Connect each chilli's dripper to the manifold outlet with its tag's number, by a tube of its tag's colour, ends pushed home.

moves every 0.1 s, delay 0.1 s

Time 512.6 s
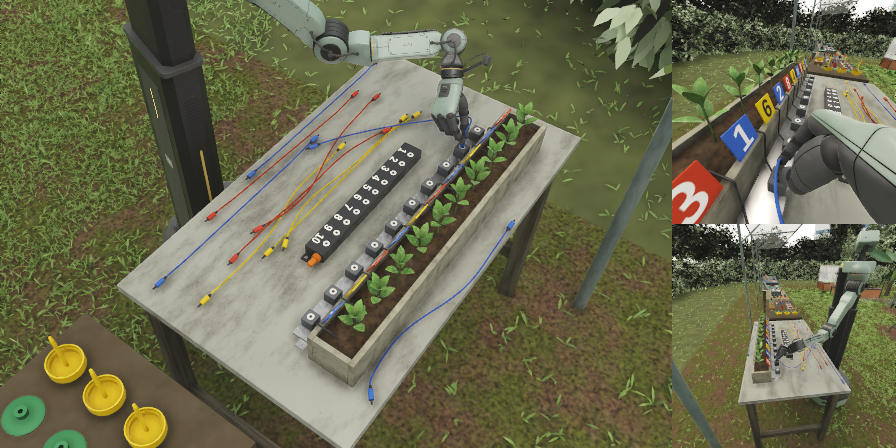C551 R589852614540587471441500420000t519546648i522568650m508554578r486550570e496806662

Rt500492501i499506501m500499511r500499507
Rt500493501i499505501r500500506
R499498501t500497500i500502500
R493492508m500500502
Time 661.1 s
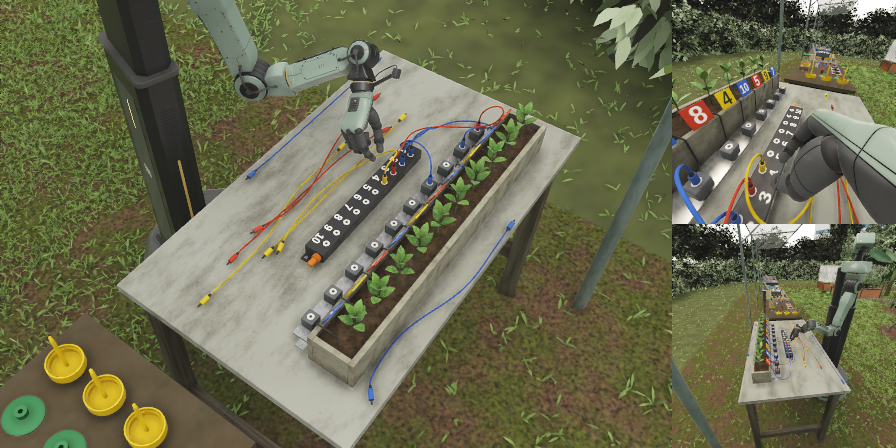C551 R522841593537590478450499414008t520537649i521575650m508552590r487548580e439831649

R475489490507478516500
R475497477507478519500
R477503471505478521500
R480505470503478521500
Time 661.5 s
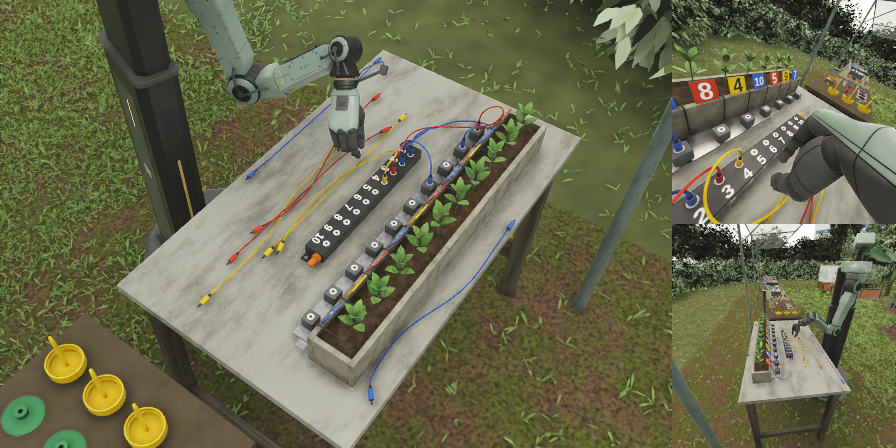C551 R510840584513599495482498402008t520537649i521575650m508552590r487548580e436831645

R480506470502479522500
R480507471501479524500
R480507472499478523500
R479507472497477521500
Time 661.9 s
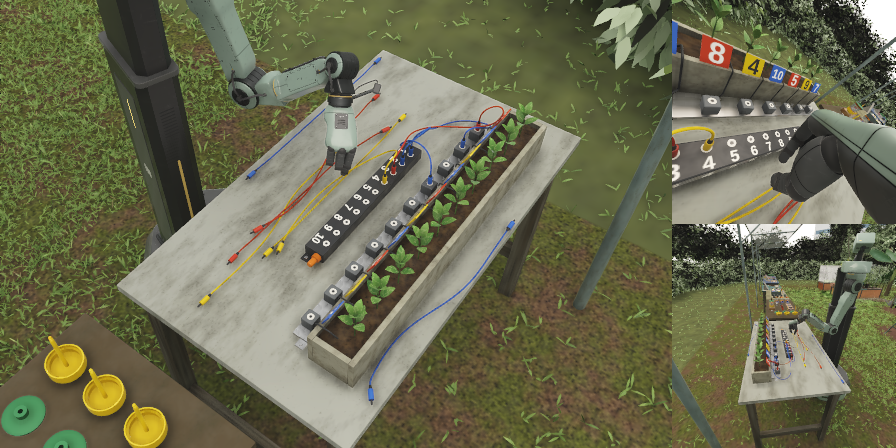C551 R500843571480598495517499401008t520537649i521575650m508552590r487548580e438830640

R478508473495477520500
R478509475493477519500
R478509475491476518500
R477509475489475516500
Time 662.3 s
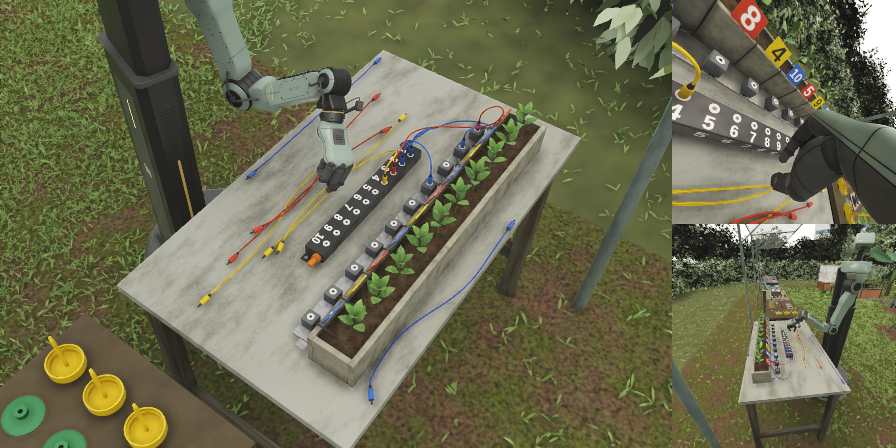C551 R490846560460589478547499412008t520537649i521575650m508552590r487548580e432831640

R476509476488475515500
R475509477487475514500
R475510477486475512500
R474510476486474510500
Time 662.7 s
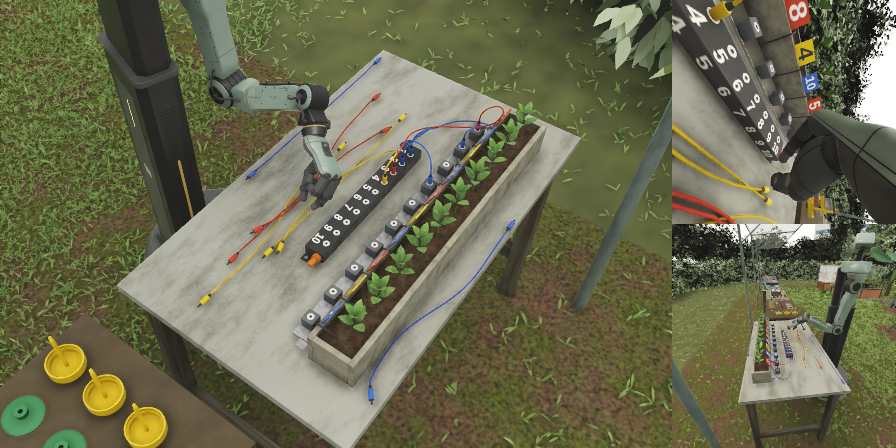C551 R479850547456572446577499436008t520537649i521575650m508552590r487548580e418834648

R477509479487477507500
R480508484489481504500
R482507486490483503500
R484507486492485502500
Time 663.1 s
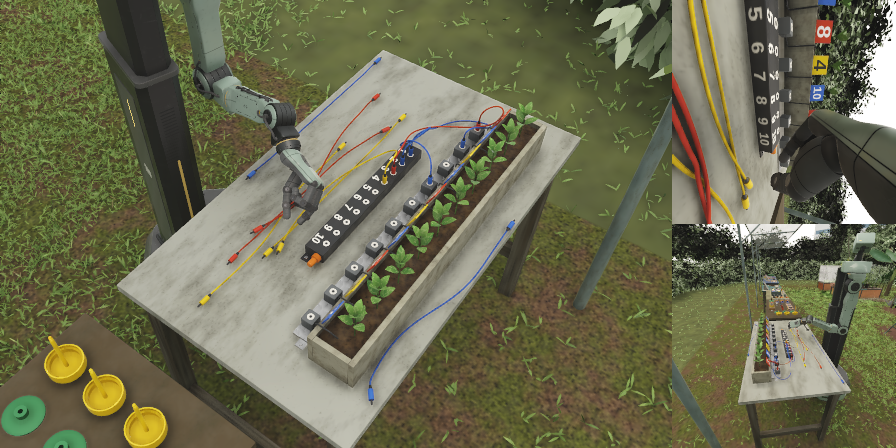C551 R471853538471558424593498463008t520537649i521575650m508552590r487548580e408835658

R486508487494487502500
R487508488495489501500
R487509488495490501500
R489513490
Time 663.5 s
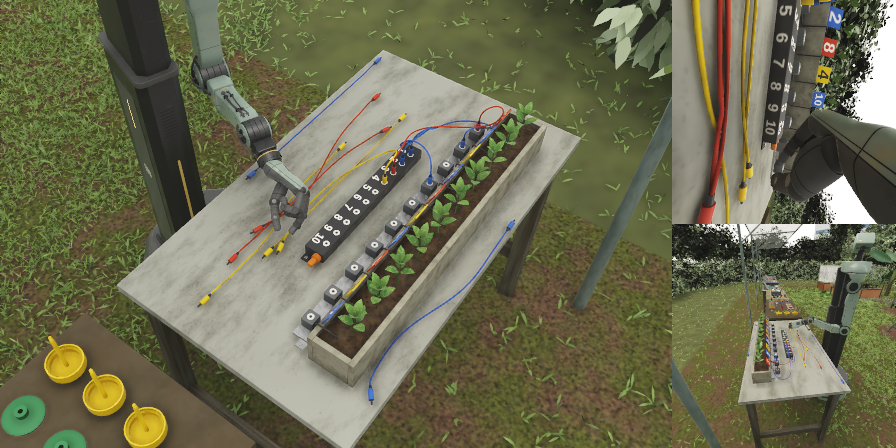C551 R465857531485550415598497481008t519536649i521575650m508552590r487548580e407834661

R493516493
R497512496
hold
hold
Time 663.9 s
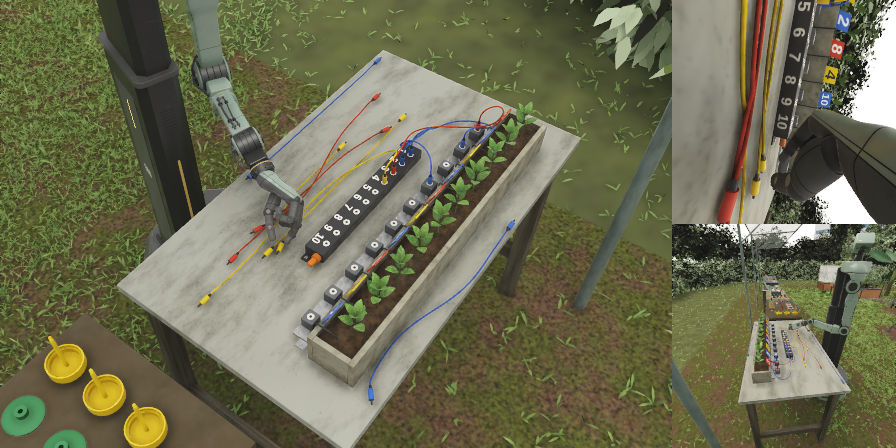C551 R463861530485550415598497481008t520537649i521575650m508552590r487548580e408834661

hold
hold
R500506500501499500500
R501511500502499500500
R500512500
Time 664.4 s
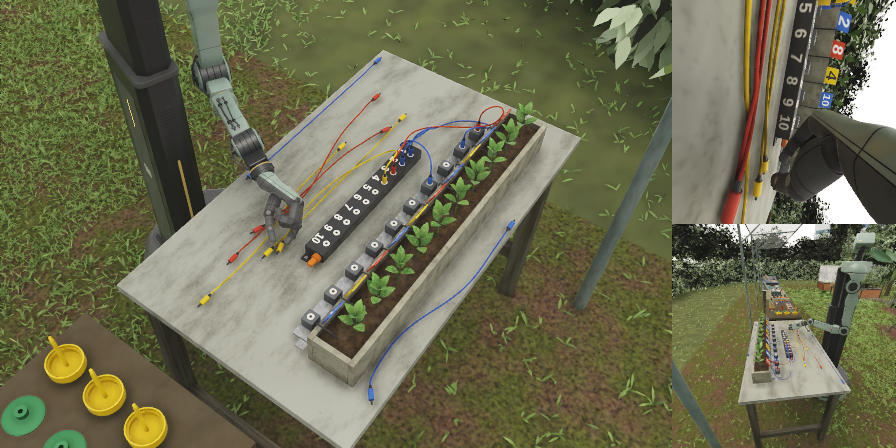C551 R463863530486551415598498482008t520537649i521575650m508552590r487548580e408835660

R501510500501500499500
R506506499501499499500
R510502497500498500500
R510500497500496500500
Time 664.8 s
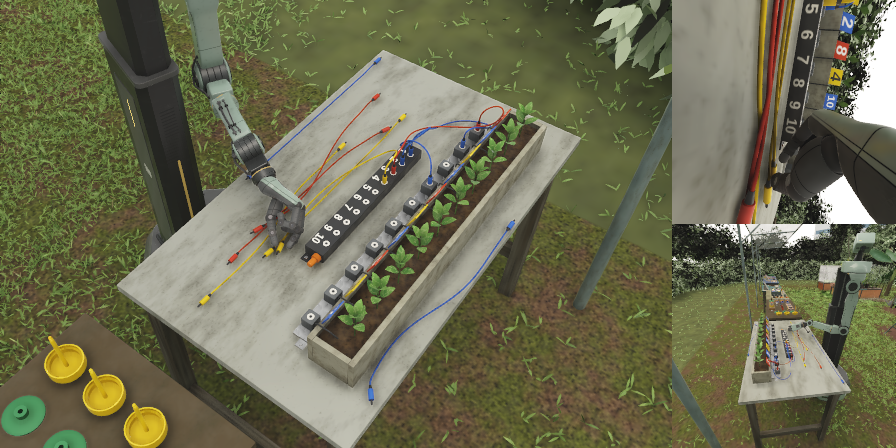C551 R466866529487552416599497483008t519536649i521575650m508552590r487548580e409835659

R508500498500495500500
R506503499500495500500
R505506499500495500500
R507505499500494500500t501501500
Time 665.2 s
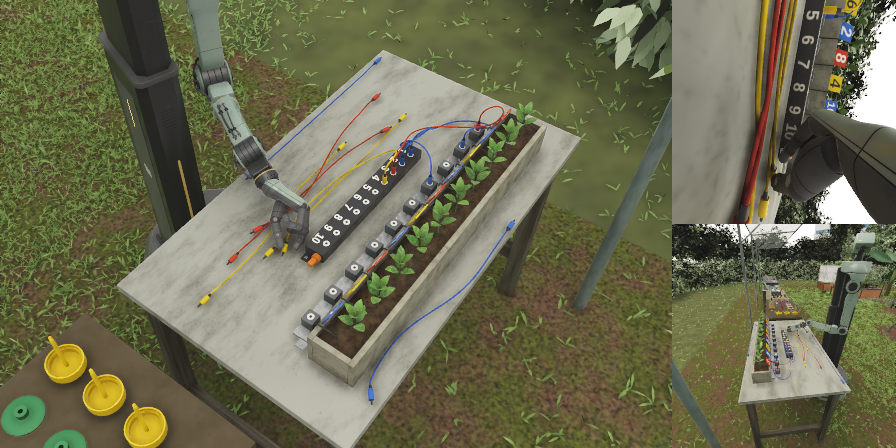C551 R469867529493552415600497491009t517536649i521575650m508552590r487548580e410835657

R509504499501494500500
R507503499501496500500t505502500
Rt506503500
Rt507503500
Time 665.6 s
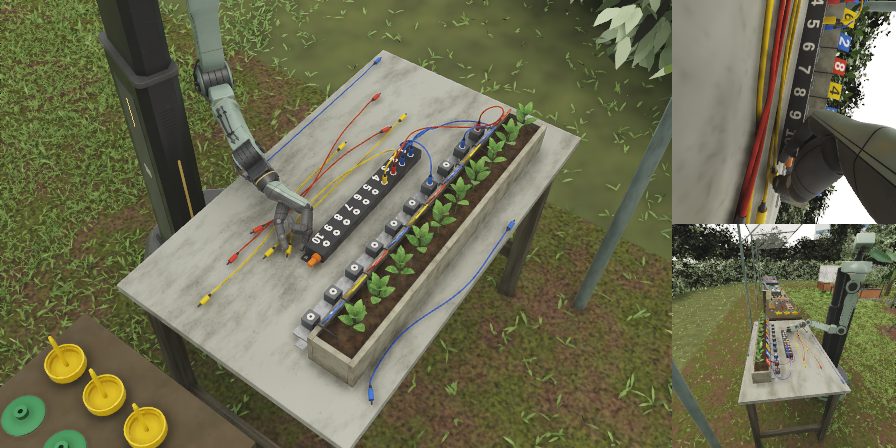C551 R472867528498552415600498497010t516535649i521575650m508552590r487548580e410835655

hold
Rt508503500
hold
R500503500500501500500t509504500
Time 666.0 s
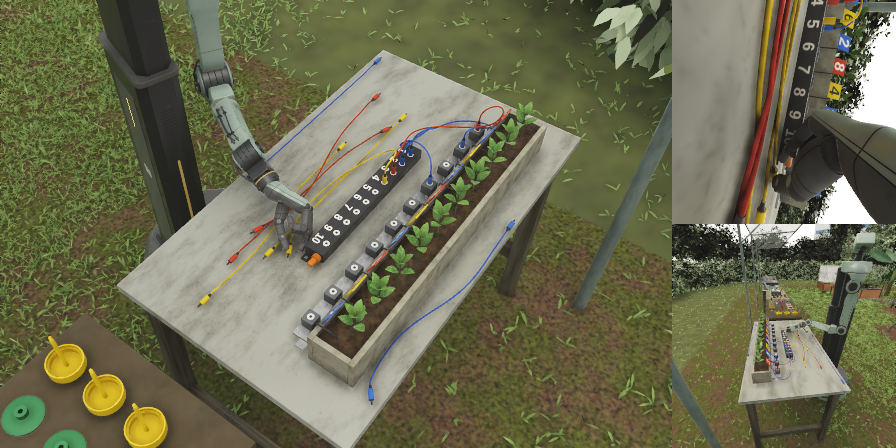C551 R472867528498552414600498496009t517536649i521575650m508552590r487548580e410835655

R497505501499506500500
R495507501499511500500t507503500
R497507501499509500500t503501500i500496500
R499505501t499502499i500497499m500500499
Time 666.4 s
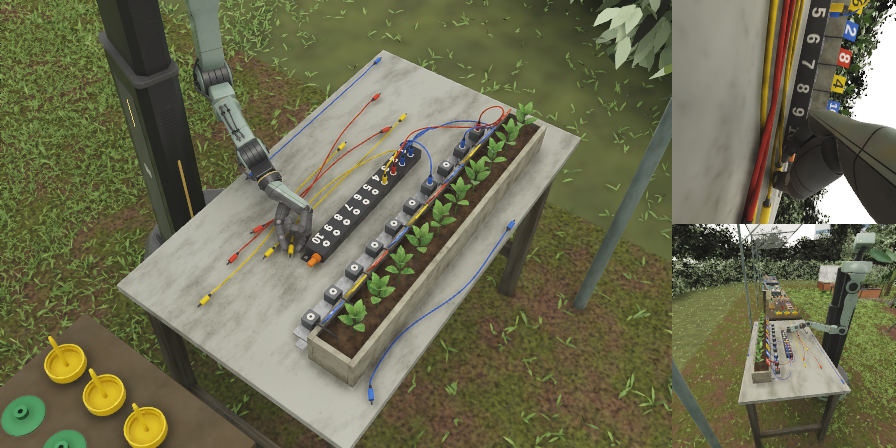C551 R470868528488550414599498485005t519539648i521574650m508552590r487548580e409835657

R500505501t500506498i501494498m500500497r500500497
Rt501510497i501490497m500499496r500500496
R499504501t501509498m500500496
Rm500500496r500500497
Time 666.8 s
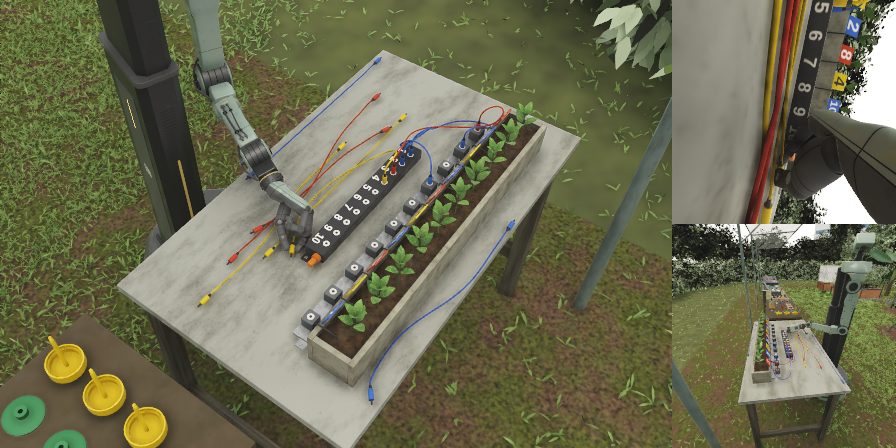C551 R470868528489549414599497485000t520545647i521573650m508552586r487549576e409835657

Rm500500496r500500497
Rm500500496r500500497
R499503501i501491497m500500496r500500497
R499501501m500500496r500501497
